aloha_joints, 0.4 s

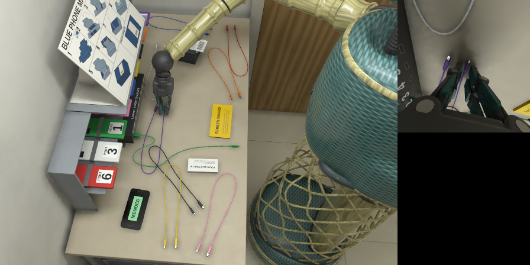R joints 82 21 72 84 99 57 -52, 751 87 28, -11 29 -95, -93 -36 0, 16. Torso joints 813. Base. Camera 181 882 1396, 24 -47 -85, -89 -45 0
[1.424, 0.359, 1.259, 1.470, 1.727, 0.987, -0.914, 0.14, 0.813, 0.000, 0.000, 0.000]

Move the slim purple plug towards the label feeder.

[1.420, 0.358, 1.258, 1.465, 1.727, 0.984, -0.917, 0.14, 0.813, 0.000, 0.000, 0.000]
